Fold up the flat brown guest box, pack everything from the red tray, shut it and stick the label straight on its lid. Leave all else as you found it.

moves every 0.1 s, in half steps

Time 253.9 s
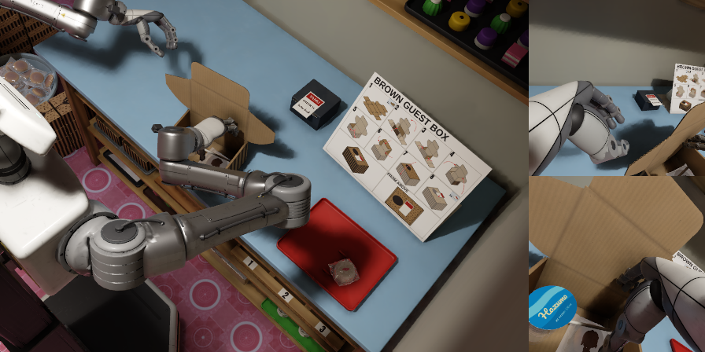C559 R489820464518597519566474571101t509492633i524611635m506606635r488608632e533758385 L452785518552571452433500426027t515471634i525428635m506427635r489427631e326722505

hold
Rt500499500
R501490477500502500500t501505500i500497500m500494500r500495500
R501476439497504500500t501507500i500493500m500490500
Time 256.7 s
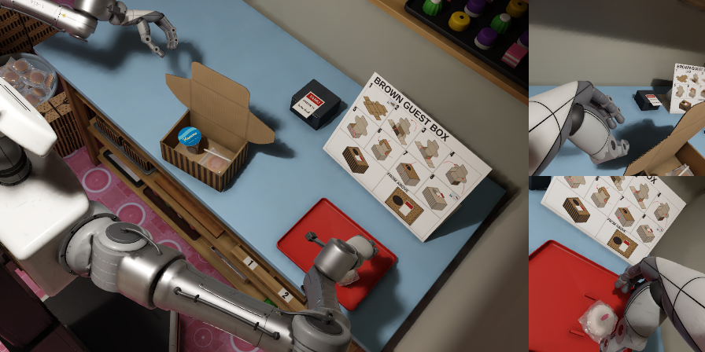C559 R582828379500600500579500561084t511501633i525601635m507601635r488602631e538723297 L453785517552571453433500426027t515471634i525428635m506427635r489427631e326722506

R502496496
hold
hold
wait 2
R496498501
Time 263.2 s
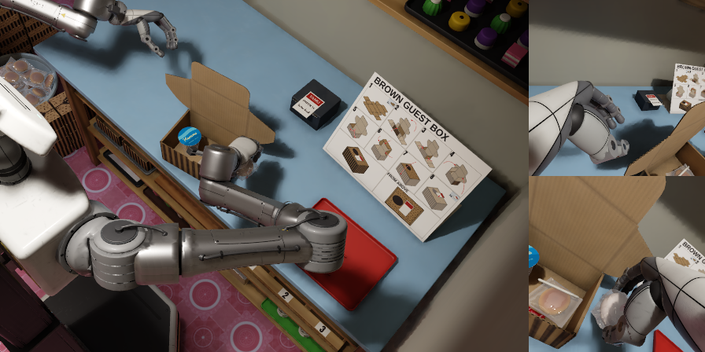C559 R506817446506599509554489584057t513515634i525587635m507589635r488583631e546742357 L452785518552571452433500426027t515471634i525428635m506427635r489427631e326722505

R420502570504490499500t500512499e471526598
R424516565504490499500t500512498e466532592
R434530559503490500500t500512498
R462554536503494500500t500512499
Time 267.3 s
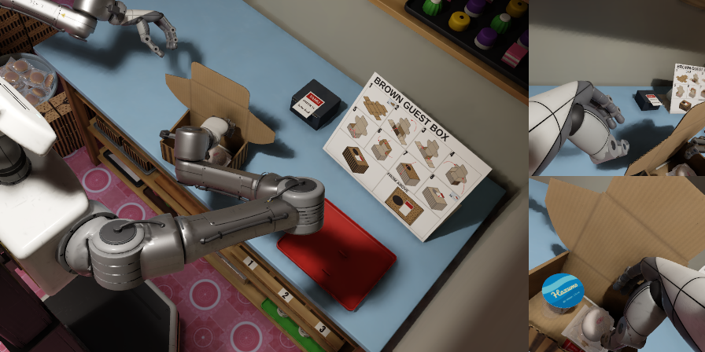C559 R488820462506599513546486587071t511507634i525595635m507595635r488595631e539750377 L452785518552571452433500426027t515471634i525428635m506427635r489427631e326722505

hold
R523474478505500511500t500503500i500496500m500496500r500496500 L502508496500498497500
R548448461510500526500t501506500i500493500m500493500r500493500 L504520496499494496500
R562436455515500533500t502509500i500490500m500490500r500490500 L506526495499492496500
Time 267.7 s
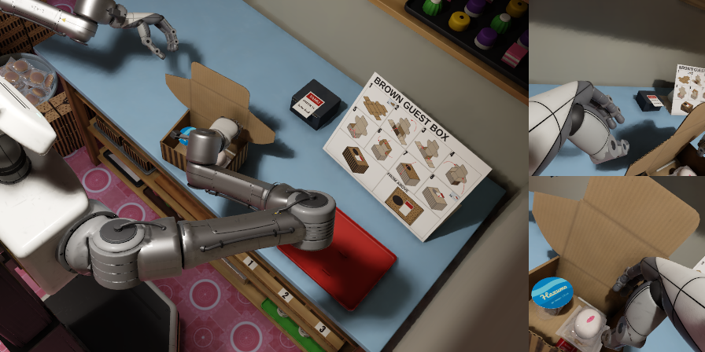C559 R494813458495598517548487587062t512511634i525589635m507589635r488590631e543746367 L453788518554570453435501424027t515471634i525428635m506427635r489427631e326726506

R563436462515500533500t502511500i500489500m500490500r500489500e531456381 L506524495499492496500
R565438472513500532500t502510500i500489500m500489500r500489500e520450393 L500518492500492497500
R566438479513500532500t502510500i500489500m500489500r500489500e512450401 L496512487499490499500
R568440485513500532500t501509500i500495500m500495500r500495500 L495506480500490500500
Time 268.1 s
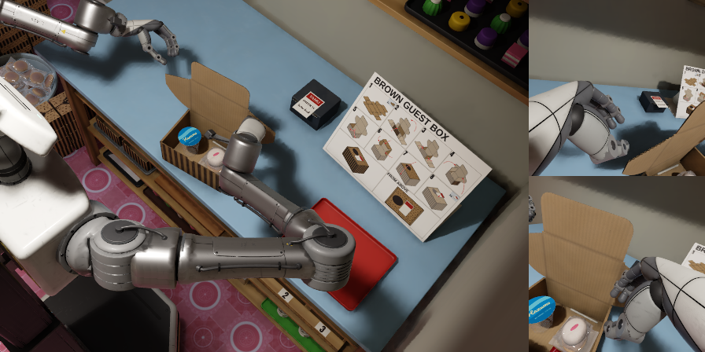C559 R507800453473593526550490586036t514524634i525575635m507576635r488576631e548736343 L453792516558569457440501420027t515471634i525428635m506427635r489427631e323736505

R572444490513500532500t500502500i500496500m500495500r500496500 L495502477500490500500
R574454497512500533500t500503500 L494500476501492501500
R572462507512500533500m500499500 L494498479501492501500
R569476518512500530500t501510498i499494499m500497499 L491496481500492503500
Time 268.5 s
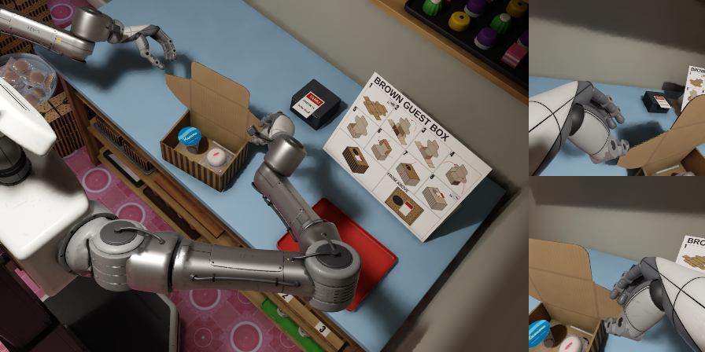C559 R521791454452581533552495586029t515527634i525573635m507573635r488574631e547728331 L452792512560570461445501416027t515471634i525428635m506427635r489427631e321741503

R561490525509500527500t500501500i500499500m500500499 L492494483500494503500
R550502527505498523500t500499500m499500500 L492494483500494503500
R539506527505500517500m500501501 L492492483
R522502518503500509500 L493494490500498500500
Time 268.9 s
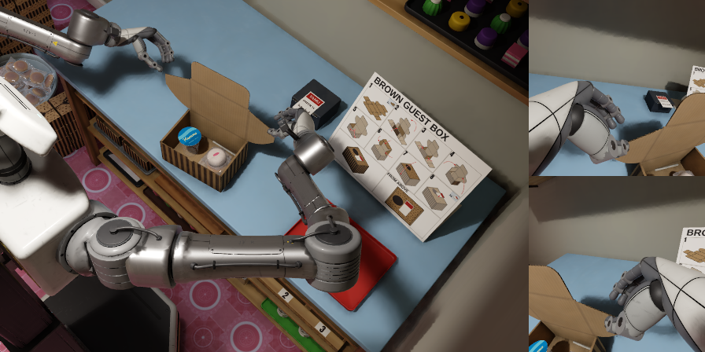C559 R531791460439571536551500586028t515528634i525572635m506573635r488574631e547721338 L450791509561571463448500414027t515471634i525428635m506427635r489427631e319741503

R508500503i500501500
hold
R499500496500502500500
hold
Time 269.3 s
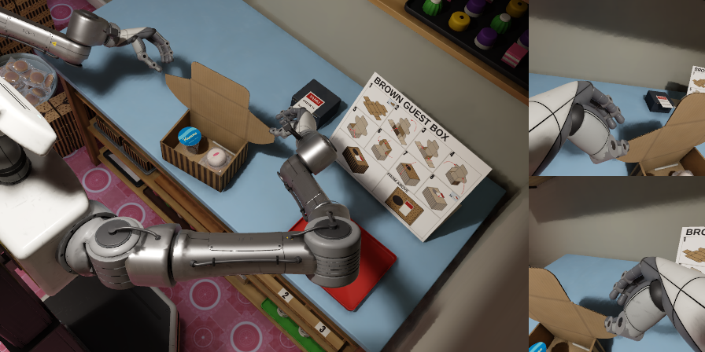C559 R532791460439570536551500586028t515528634i525573635m507573636r488574631e547720339 L450791509561571464448500414027t515471634i525428635m506427635r489427631e319741502

hold
hold
hold
R496498498
R493498498 L496498498
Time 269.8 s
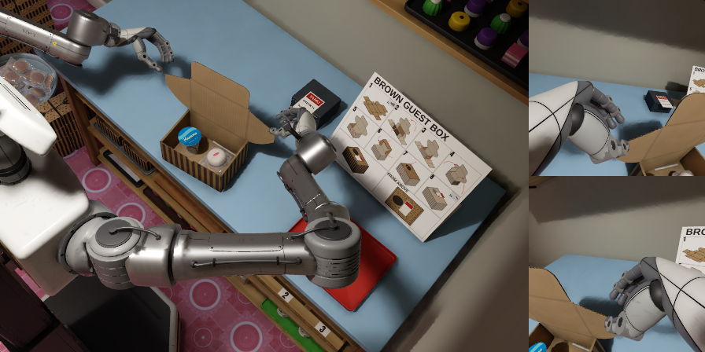C559 R531791461439571536551500586028t515528634i525573635m507573636r488574631e547720339 L450791509561571463448500414027t515471634i525428635m506427635r489427631e319741502

hold
R497498497 L499498499
hold
hold
R483518505501500499500 L507514490495500489500
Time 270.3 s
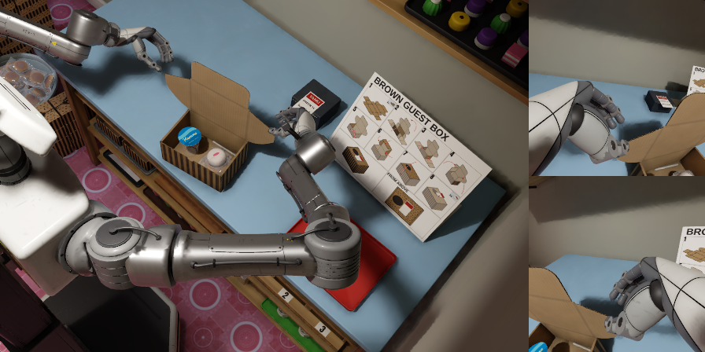C559 R531791461439571536551500586028t515528634i525573635m507573636r488574631e547721339 L450791509561571463448500414027t515471634i525428635m506427635r489427631e319741502

R469534510 L515530483489500480500
R467538512 L525538480491500481500
R473530512 L530536477495500489500
R478524509 L529530478
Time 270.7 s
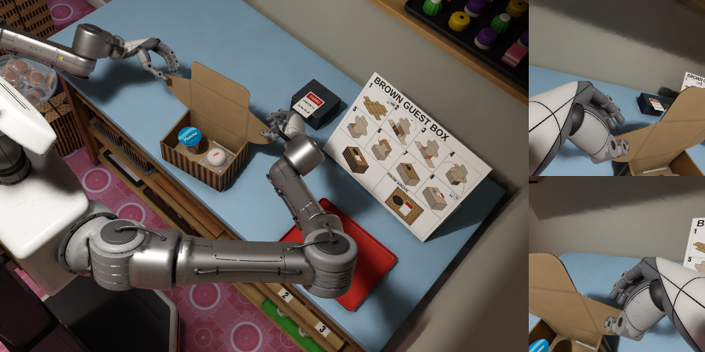C559 R525798463440571536551500586028t515528634i525573635m507573636r488574631e548734339 L455798506568561459448501414027t515471634i525428635m506427635r489427631e320757500

R484516507503500500500 L523520484
R490508504 L512510489
L503502494
hold
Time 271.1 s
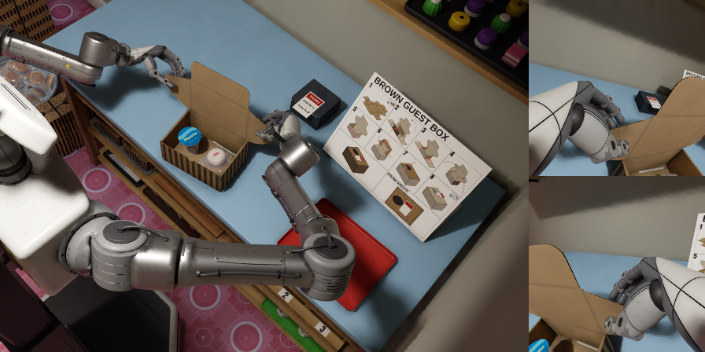C559 R523801465440571537551499586028t515528634i525573635m507573636r488574631e548740340 L459801504568560459448501414027t515471634i525428635m506427635r489427631e323762500

hold
Rt500502501i500497500m500496500r500497500 Lt501497500i500503500m500504500r499504500
Rt501504501i500495500m500494500r500495500 Lt501495500i500505500m500505500r499505500
Ri500495500m500494499 Lm500505500r500505500
Rt501506500i500495500m500494500r500495500 Lt501496500i500505500m500505500r500505500
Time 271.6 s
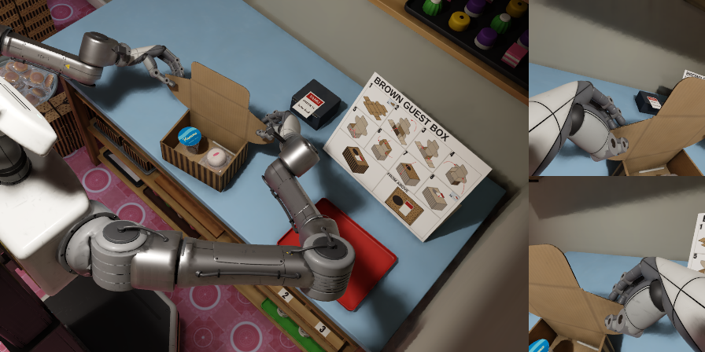C559 R523801465440570537551499586020t515531635i525568635m507567636r488569631e548740340 L459801504568560459448501414019t516467634i525432635m506432635r488432631e323762500

Rt501506500i500495500m500495500r500495500 Lt501497500i500505500m500505500r500505500
Rt501506500i500495500m500495500r500495500 Lt501497500i500505500m500505500r500505500
Rt501505500i500495500m500494500r500495500 Lt501497500i500505500m500506500r500505500
Rt501505500i500495500m500495500r500495500 Lt501497500i500505500m500506500r500505500
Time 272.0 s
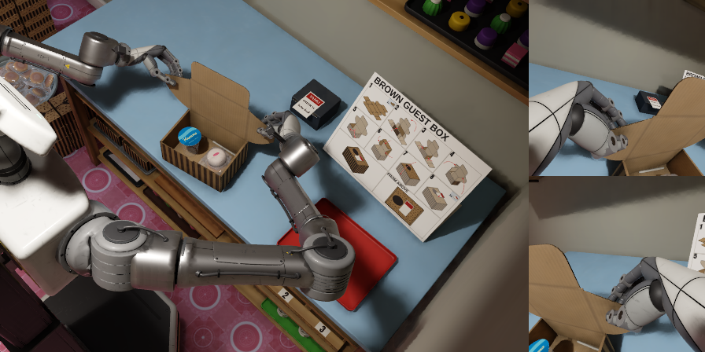C559 R523801465440570537551499586007t516538635i525562636m507561636r488563631e548740340 L459801504568560459448501414009t516463634i525438635m506438636r489438631e323762500

Rt501505500i500494500m500494500r500495500 Lt501497501i499505500m500506500r500505500
Rt501505500i500494500r500495500 Lt501497501i499506500m500505500r500505500
Rt500502499i499499499m500499499r500494500 Lt501496500
Rt501506497i499498498m500499498r500494500 Lt501494500
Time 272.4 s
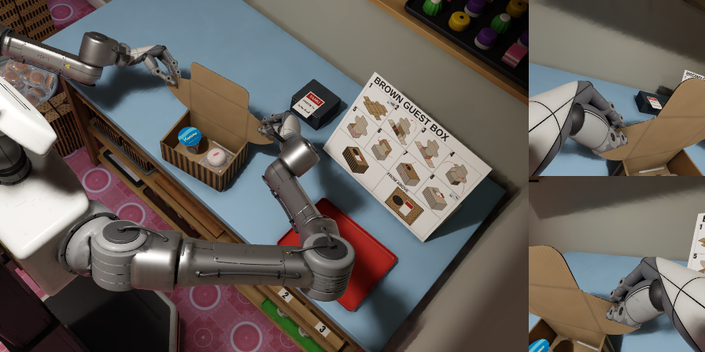C559 R523800465440570537551499586000t517541635i525557636m507557636r488557631e548740340 L459801504568561459448501414000t517460635i525444636m506444636r488444632e323762500

Rt501510496i499497498m500498498 Lt501494498i500502499m500502499r500504500
Rt501510497r500498499 Lt501491497i499505498m500503498r500505500
R496498496500506500500t501509497r500498499 L499500496500494500500t501491496i499506497m500504497
R493498493499514501500t500508498 L497498491499486501500t501489497i499507498m500505498r500502499
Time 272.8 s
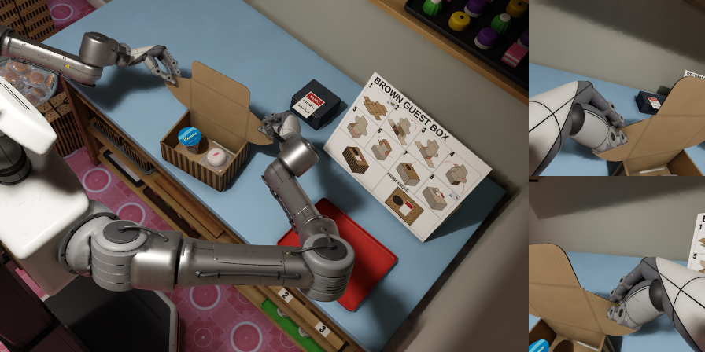C559 R523801465440571538553499585000t517543634i525558635m507557635r488555632e548741339 L459801504569561461450501414000t517459635i525444636m507445635r488447632e323763500

R491498487499522501500t500508497r500499499 L495498483499478501500t501489497i499506498m500504499r500502499
R484500482499532501500t500508497r500498499e488570470 L491498476500468500500t501489497e508550485
R481498480500538500500t500508497 L491500470499462499500e516560482
R477498481500540500500t500508498r501498499 L495500469499460499500
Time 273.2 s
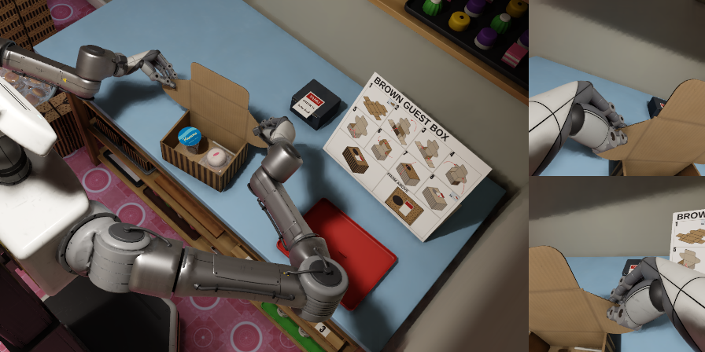C559 R521800462449571549570500572000t517542634i525557635m507557635r488555632e545754332 L457801500576561476470500405000t517459635i525445636m507446636r488446632e323772497

R475498485501540501500t500508498 L498498469500462500500
R474500486501538501500t500508497 L501498469500462500500
R475500491500536500500t500508497 L504498472500464500500
R478498494500530500500t500507498r500499500 L506498475500470500500
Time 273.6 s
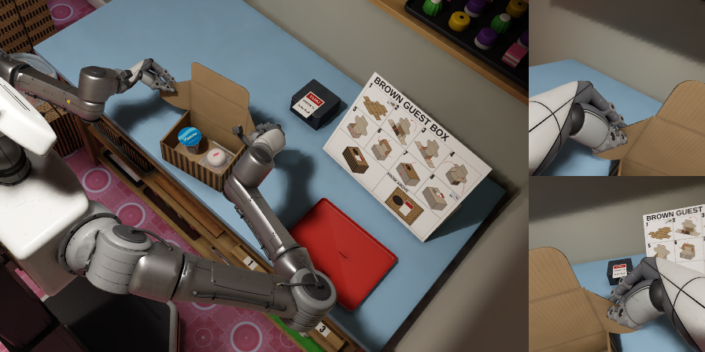C559 R517800459465571561587500549000t517543634i525558635m507557635r489555631e542767332 L457800496580560497497500400000t517459635i525445636m507446636r488447632e332786493

R479498495501524501500t500507498 L506500478500474500500e558546489
R480498497500522500500t500507498 L506500480500476500500
R479498498500522500500t500507497 L508500479501478499500
R476498498501524499500t500507497r500499499e486530538 L509500480501476499500
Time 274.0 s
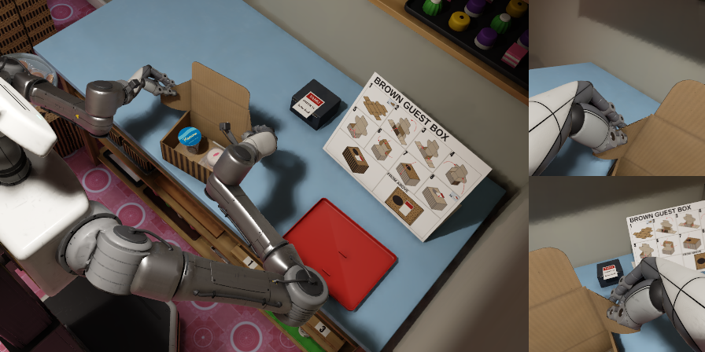C559 R514800459476571567594500533000t517543634i525559635m507557635r489554631e539775337 L457800493579560512515500401000t517459635i525444636m507446636r488448632e343796490

R476500498501524499500t500507498 L509500480503476500500e566562460
R477500499501524499500t500507498 L511502479501476501500e567572443
R473500501501518499500t500507498r500501500 L512502475500480500500e560564441
R469500502t500507498m500499500 L516502474501490499500e546550446
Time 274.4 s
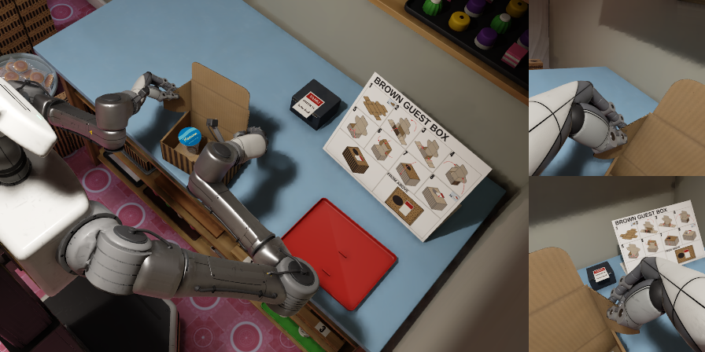C559 R511800458488570571599499517000t517543634i525559636m507556635r489553630e535781344 L459800489576560526532500405000t517459635i525444636m507446636r488449631e356808479

R466502505503502497500t500507498 L518504472506498497500e531544449
R463506504504500496500t500508497 L519506471507500496500t501489496m499502499r500501499e523534457
R465510500509498495500t500508497r500501500 L517510471509502495500
R466514496511496495500t500508497 L512514469512504492500
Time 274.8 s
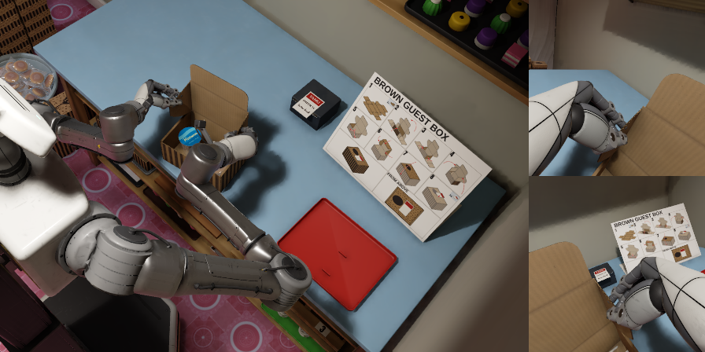C559 R506801458493567574599496513003t517542634i525564637m507558636r489554630e532786347 L461801485576557531535504406002t517460635i525439637m506444636r488450630e360815471

R468520489514494492500t500508498 L502522468513504491500
R472526482516494491500t500508498 L495526469517506489500
R475530479519494491500t500508497r500501500e484526460 L491530470519508488500t502489497i498513496
R479534478519494491500t500508497e486522459 L488532473519508488500
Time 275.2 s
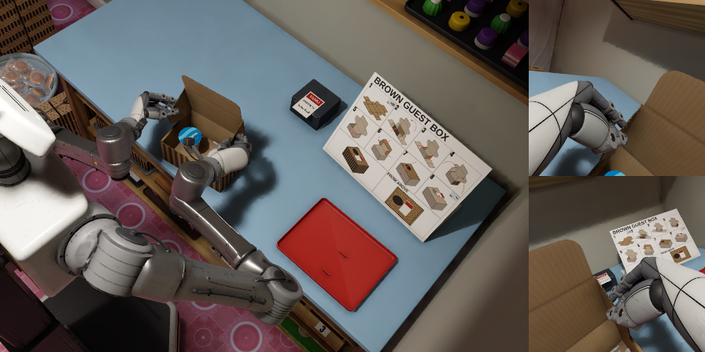C559 R502804454498558582598487511005t517541635i525566637m507559636r489555630e528793341 L459805480580546538536514408004t517460635i526438638m506443637r488450630e354818466

R481538480517492489500t500508497e479528454 L488536476517506489500
R484538482517492489500t500508498e466540449 L491538478519506491500
R485538484517494489500t500508498m499498499e456546448 L492538480519506491500
R485538487517496489500t500509497r500501500e453544450 L492538483516506491500
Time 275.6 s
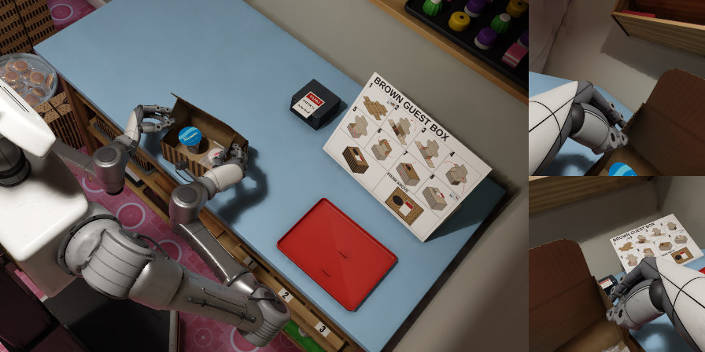C559 R500811449502546589597477510004t517540635i526565637m507557636r489556630e521801330 L456811476584533544537524410004t516462635i526438638m506444637r488450630e347819463

R486530491512496492500t500509497e463532463 L495528486511506495500
R492518497504496496500t500509497i498489496 L499516493
Rt500509497m501500500 Li497514495m500503498
Rt500508498m500498499
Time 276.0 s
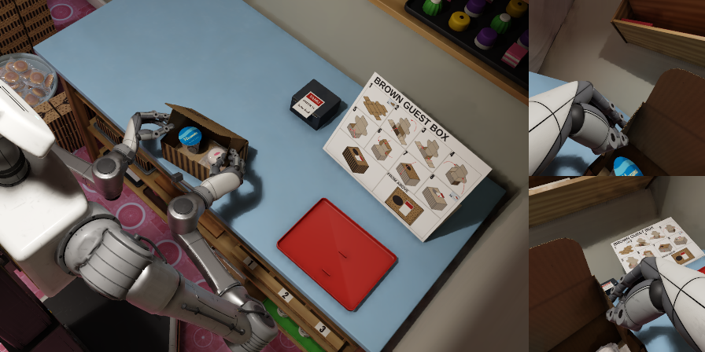C559 R499814448503540592596472508004t517540635i526565637m506557635r489557630e516805326 L455814474585528545537527411005t516462636i526438638m506444636r488450630e345818463

Rt501509498r500501500
Rt500504499i499494499m500499500 Lt502493498i498507498m500501500
Rt500501500i500501500m500501500r500499500 Lt500499500i500499500m500500501
Rt500500499r501500500 Lt500501500m500499500r500499500
Rt500500499i500501500m500501500r500501500 Li500499500m500499500
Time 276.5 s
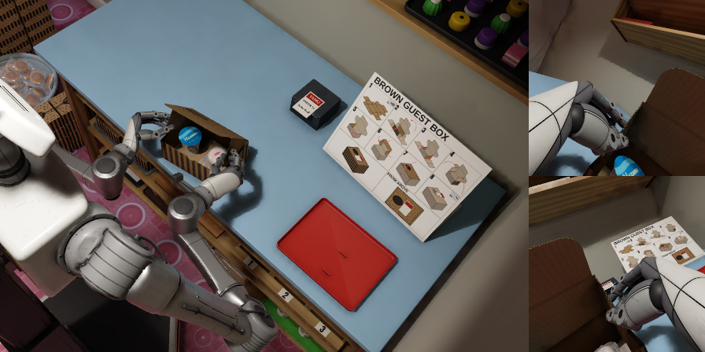C559 R499814448503540591596473509007t517539635i526567637m506558635r490557630e516805326 L455815474585529544537527411008t516464636i527436638m506444636r488449630e345818463

Rt500499500m500501500r500502500 Lm500498500r500498500
Rt500498500i500501500m500502500r499502500 L500500497500502500500t500501500i499500500m500498500r500498500
Rt499495500i500504499m500505500r500505500 Lt499504499i499496499m500495499r500494500
Rt499491499i499506498m500511500r500510500 Lt499506498i499493498m500491499r500492500
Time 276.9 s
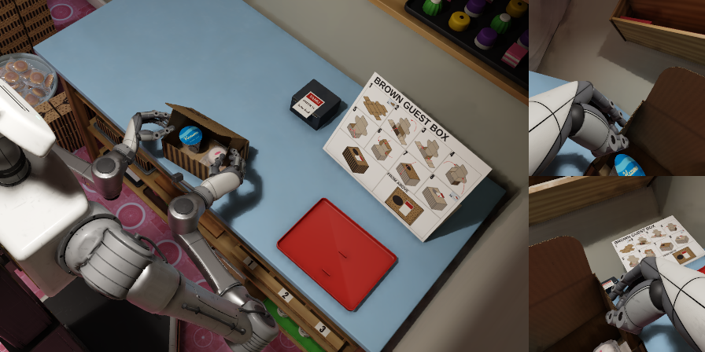C559 R499815448502541591596473510014t516535634i526570637m506561635r489561630e516805326 L455815474586529543536527411014t516467635i526433637m506440636r488445630e344818463

Rt498490500i499508498m500513500r500513501 Lt499507499i499491497m500489500r500488500
Rt499495500i499505499 Lt499507499i499492498m500488500r500486501
Ri499500500 Lt499508500i500493500m500489500r500484501
Lt499509500i500493501m500489500
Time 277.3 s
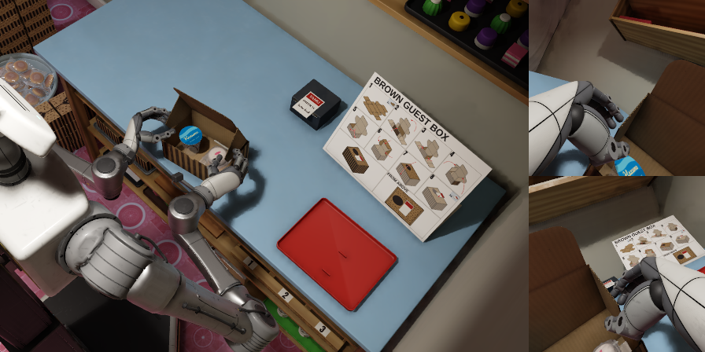C559 R499815448502541591596473510029t515529634i525575635m506573635r489573631e516805326 L456815474586529543536527411035t514476634i525423635m506425635r488427631e345818463

Ri500497500 Lt498510500i500492500m500489500r500488500
Lt498511500i500491500m500489500r500487500
Lt498511500i500490500m500489500r500487500
Lt498511500i500489500m500489500r500487500
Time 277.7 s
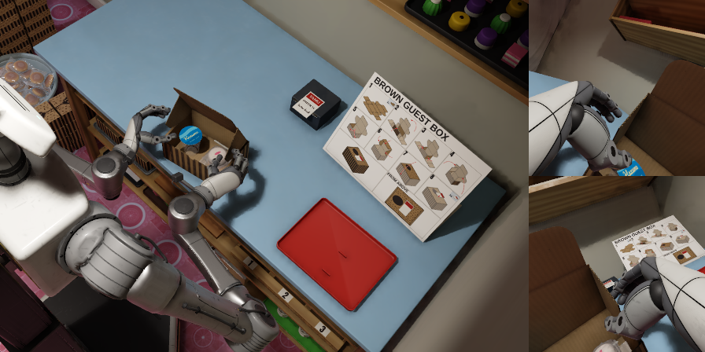C559 R499815448502541591596473510028t515529634i525573635m506573635r489573631e516805326 L456815474586529543536527411062t512489634i525412636m506411636r488412631e344818463

Lt498511500i500489500m500489500r500488500
Lt498511500i500489500m500490500r500488500
Lt498510500i500489500m500490500r500489500
Lt498510500i500490500m500489500r500490500
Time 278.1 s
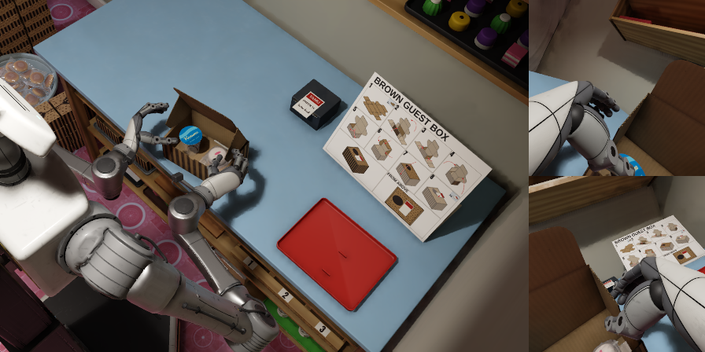C559 R499815448502541591596473510028t515529634i525573635m506573635r489573631e516805326 L456815474586529543536527411090t510503634i525397636m506398636r488396631e344818463

Lt499509498i500493500m500489499r500491500
Lt499506499i500493500m500492500r500492500
Li500495499
Lt500501500m500498500
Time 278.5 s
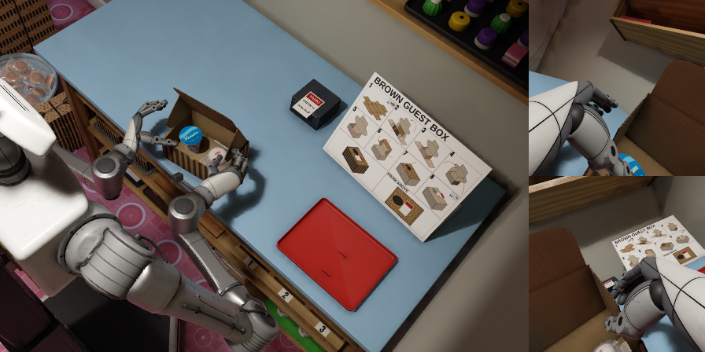C559 R499815448502541591596473510028t515529634i525573635m506573635r489573631e516805326 L456815474586529543536527411104t509511633i525389635m506388636r488387632e344818463

hold
hold
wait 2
R498494489 L490494495
R498486472 L475490488e483496502
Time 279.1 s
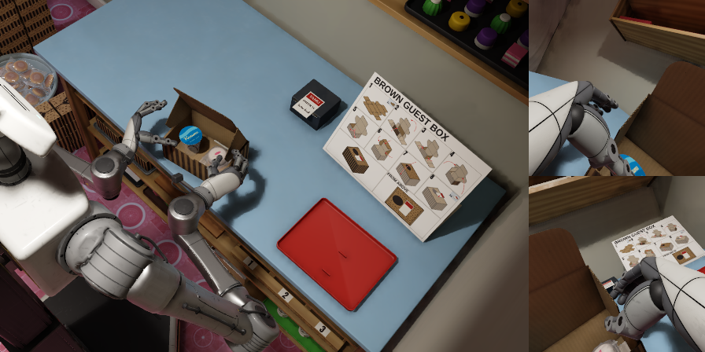C559 R499814447502541591596473510028t515529634i525573635m506573635r489573631e516805325 L454814473586529543536527411104t509510633i525390636m506387635r488387631e344818463

R499478455 L457486477e469494499
R496472443 L446480471e461494493
R482468454496500493500 L452482493494502500500e455484504
R454462483486500483500 L472488534480508499500e454466530
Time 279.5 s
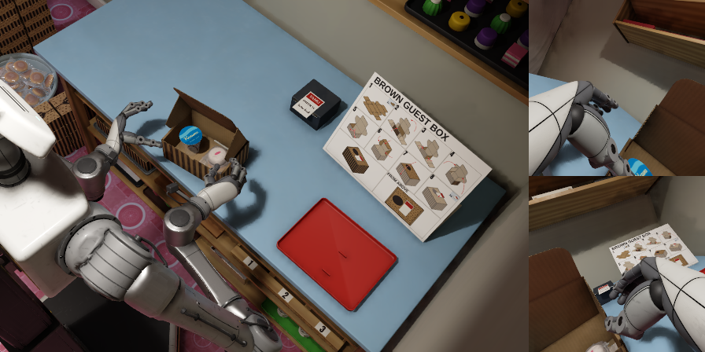C559 R496808436503543590595470511028t515529634i525573635m506573635r489573631e517802317 L445811471586530540534524409104t509510633i525390636m506387635r488387631e336816463

R433456511478500474500 L489494565470512500500e454460535
R424454522475502471500 L496496572466512502500e453470517
R421450522475500471500 L502496567466512502500e462482503
R420446520474498472500e445546614 L507496557467512500500e473484503
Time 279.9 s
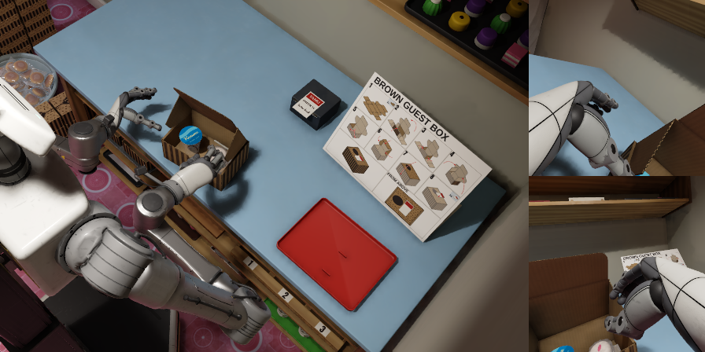C559 R481799440514557581587453518028t515529634i525573635m506573635r489573631e512810335 L445811485589539523525501403104t509510633i525390636m506387635r488387631e326809468

R424444522473496474500e419552609 L512498551467510500500e487486509
R428442526473496474500e405548603 L518500552467510500500e497486514
R437440526474492475500e406534599 L522500550467512500500e505488517
R445440529474490475500e412520593 L523500547466512502500e509488522
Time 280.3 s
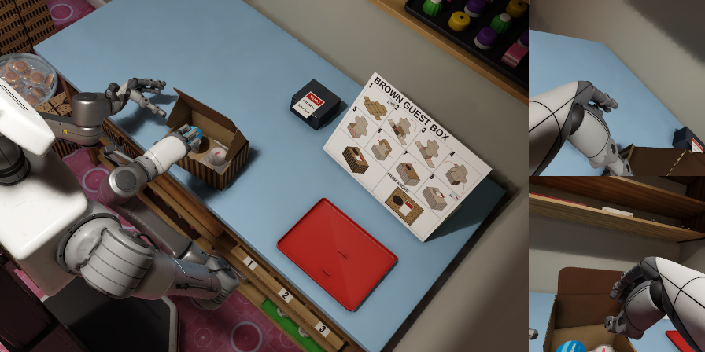C559 R467787445522569569576443532028t515529634i525573635m506573635r489573631e494819357 L450812495590543505516477404104t509510633i525390636m506387635r488387631e324806470

R458442531474488475500e421510588 L524498543466510502500e516488526
R469444534475484477500e436496584 L526498542466510502500e519480535
R482448536475482479500e470478583 L527498538469512502500
R494448541477480481500 L529498533469512502500
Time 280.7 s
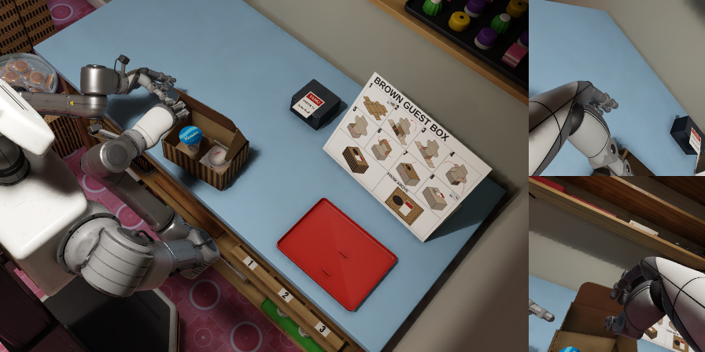C559 R462776453527577558561440551028t515529634i525573635m506573635r489573631e480818376 L455812503590542486508454412104t509510633i525390636m506387635r488387631e327802477

R503452544478480482500 L529498528466512502500
R510456543478480485500 L530498521466512502500
R513460537481482488500 L531498512467512503500
R512464530485484490500 L531500504467512503500
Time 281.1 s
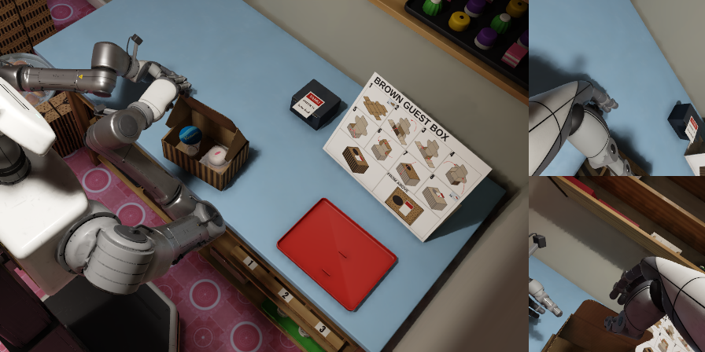C559 R464768462528583548547444569028t515529634i525573635m506573635r489573631e483809391 L462812507587537468501433426104t509510633i525390636m506387635r488387631e332793487

R508474520490488493500 L531502495467512503500
R504488507 L531502490467512503500
L529502484469512502500
L525500482472510502500
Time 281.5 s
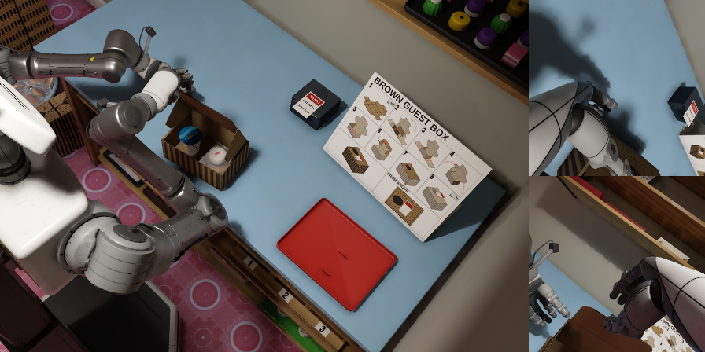C559 R464766464528584547543445572028t515529634i525573635m506573635r489573631e485805394 L468813504583528453496417444104t509510633i525390636m506387635r488387631e338789493

L522500482474510502500
L519500485479508501500
L513498488487506501500e517490512
hold
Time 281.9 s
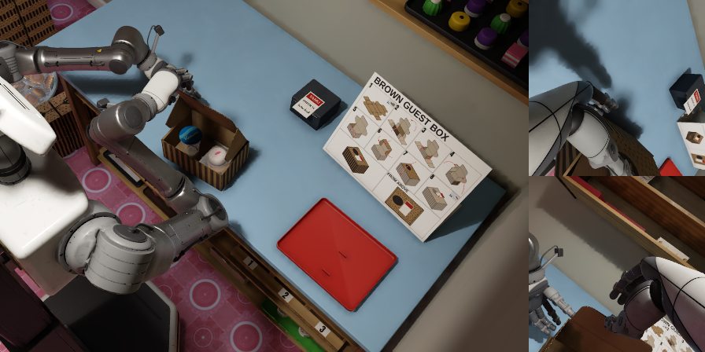C559 R464766465528584547543445572028t515529634i525573635m506573635r489573631e485805394 L471813501581522445494411456104t509510633i525390636m506387635r488387631e342787496

L500498497499502501500
hold
hold
hold
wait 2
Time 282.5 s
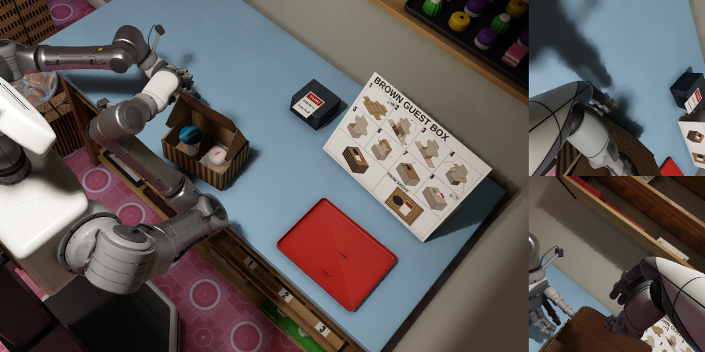C559 R464766464528584547543445572028t515529634i525573635m506573635r489573631e485805394 L471813501580522445494410456104t509510633i525390636m506387635r488387631e342786496

R504498496
hold
hold
hold
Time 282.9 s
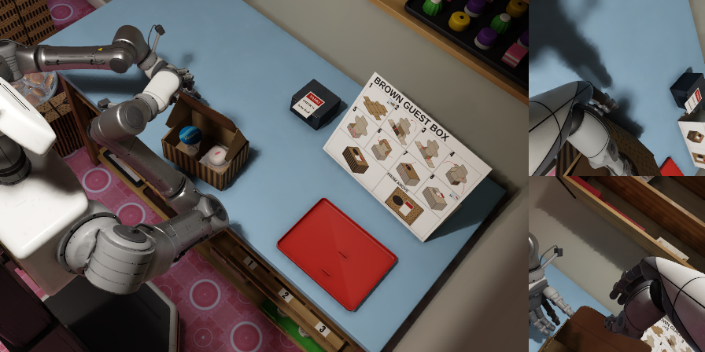C559 R465766464528584547543445572028t515529634i525573635m506573635r489573631e485805394 L471813501580522445494410456104t509510633i525390636m506387635r488387631e342786496

R505522511500502500500e510508482 L520500481
R510546526e514516468 L538502467
R516552526e514520465 L542502463500502500500
R515544519e512516469 L535502467
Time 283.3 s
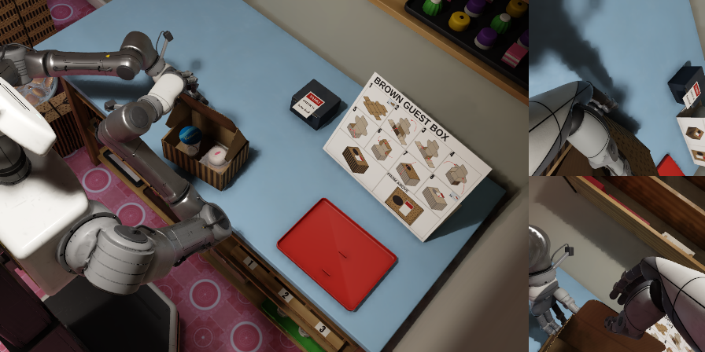C559 R467774469529584546544446572028t515529634i525573635m506573635r489573631e487808389 L478814496580522444494410456104t509510633i525390636m506387635r488387631e348789496

R509532516501500501500 L528500474
R507522510 L519498479
R503512503 L510498488
R501504499
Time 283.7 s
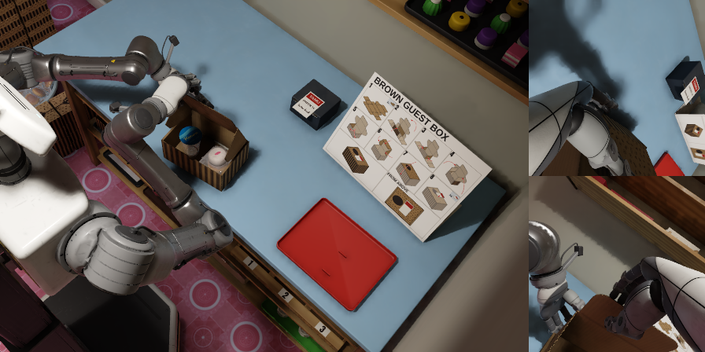C559 R468779472528584546544446571028t515529634i525573635m506573635r489573631e488810385 L482814493580522444494410456104t509510633i525390636m506387635r488387631e352791495

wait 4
L502498496
Lr500501500
hold
hold
Rt501504500i500497500m500497500r500496500
Rt501505500i500496500m500495500r500495500
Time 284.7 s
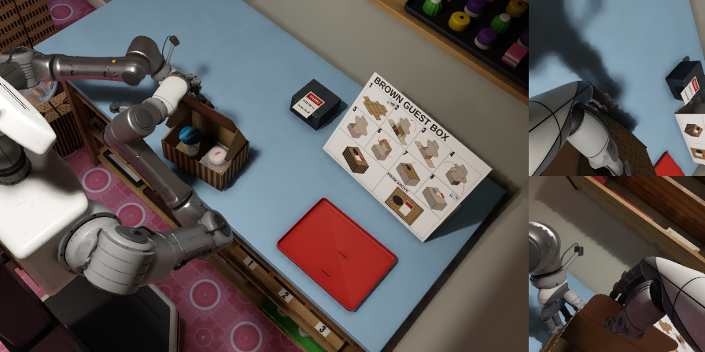C559 R469779472528584547544446571026t515529634i525572635m506572635r489572631e488810385 L482814493580522444494410456104t509510633i525390636m506387635r489387631e352791495

Rt501505500i500496500m500495500r500495500
Rt501504500i500496500m500495500r500495500
Rt501504500i500496500m500495500r500495500
Rt501504500i500496500m500495500r500495500 Lr501500500
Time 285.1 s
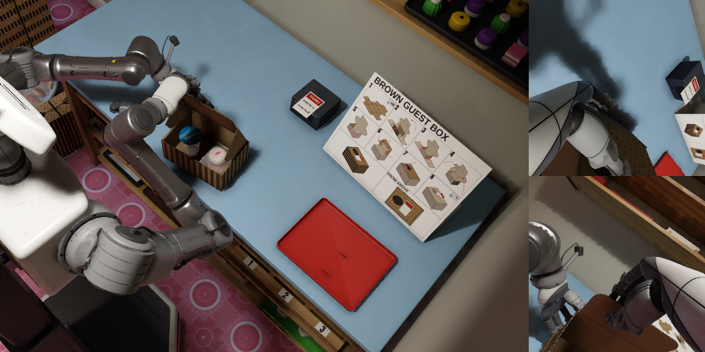C559 R469779472528584547544446571014t516536634i525567635m506566635r489565631e488810385 L482814493580522444494410456104t509510633i525390636m506387635r489387631e352791495

Rt501504500i500496500m500495500r500495500
Rt501504500i500496500m500495500r500495500
Rt501504500i500495500m500495500r500495500 Lr499500500
Rt501504500i500495500m500495500r500495500
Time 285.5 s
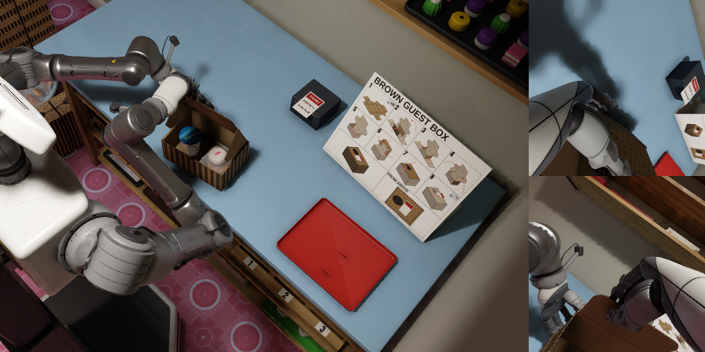C559 R469779472528584547544446571004t517541634i525561635m506559635r489559632e488810385 L482814493580522444494410456104t509510633i525390636m506387635r490387631e352791495

Rt501504500i500495500m500495500
Rt500499500i500495500m500499500r500499499
Rt501508497i499497498m500498498r500497499
Rt502517494i498494497m500496497 Lr499500501
